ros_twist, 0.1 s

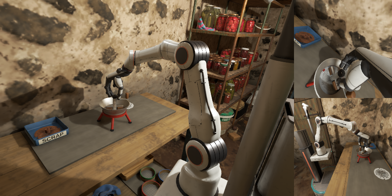R 697 -216 206, 1 -1 -100, 100 -5 1, 43, tips 20 33 177, 33 97 178, 9 97 177, -14 57 94, -30 55 85. Base. Camera -15 600 662, 46 -80 -39, -85 -53 8

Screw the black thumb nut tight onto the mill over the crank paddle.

twist: {linear: {x: 0.000, y: 0.000, z: 0.000}, angular: {x: 0.00, y: 0.00, z: 0.00}}
gripper: {position: 0.042}
thumb: {thumb_x: 0.002, thumb_y: 0.026, thumb_z: -0.003}
index: {index_x: 0.000, index_y: 0.000, index_z: 0.000}
middle: {middle_x: 0.000, middle_y: 0.000, middle_z: 0.000}
ring: {ring_x: 0.000, ring_y: 0.000, ring_z: 0.000}
little: {little_x: 0.000, little_y: 0.000, little_z: 0.000}
cmd_vel: {linear: {x: 0.000, y: 0.000}, angular: {z: 0.00}}
